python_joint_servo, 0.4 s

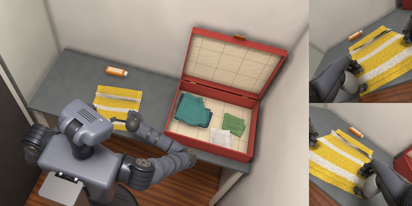R joints 48 34 -74 126 22 -83 74, 442 -34 33, 1 14 -99, 98 18 4, 38, tips 15 20 124, 21 73 125, 4 73 125, -13 74 122, -28 76 109. L joints -1 22 -20 140 3 -94 42, 406 170 33, 6 -13 -99, -98 -17 -4, 37, tips 15 -21 125, 21 -73 125, 4 -73 125, -13 -74 122, -28 -75 109. Torso joints 654. Base. Camera -316 -332 1484, 54 12 -83, 31 -95 7
right.servo_j([0.838, 0.598, -1.283, 2.194, 0.376, -1.441, 1.287])
right.gripper.move(0.038)
right.move_thumb(0.015, 0.020, 0.124)
right.move_index(0.021, 0.073, 0.125)
right.move_middle(0.004, 0.073, 0.125)
right.move_ring(-0.013, 0.074, 0.122)
right.move_little(-0.028, 0.076, 0.109)
left.servo_j([-0.023, 0.392, -0.345, 2.439, 0.049, -1.640, 0.732])
left.gripper.move(0.037)
left.move_thumb(0.015, -0.021, 0.125)
left.move_index(0.021, -0.073, 0.125)
left.move_middle(0.004, -0.073, 0.125)
left.move_ring(-0.013, -0.074, 0.122)
left.move_little(-0.028, -0.075, 0.109)
torso.move(0.654)
base.move(0.000, 0.000, 0.000)

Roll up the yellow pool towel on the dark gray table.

right.servo_j([0.830, 0.601, -1.290, 2.181, 0.365, -1.420, 1.278])
right.move_ring(-0.013, 0.074, 0.121)
right.move_little(-0.028, 0.075, 0.109)
left.servo_j([-0.031, 0.385, -0.368, 2.424, 0.006, -1.633, 0.741])
left.move_little(-0.027, -0.075, 0.109)
base.move(0.000, 0.000, 0.001)
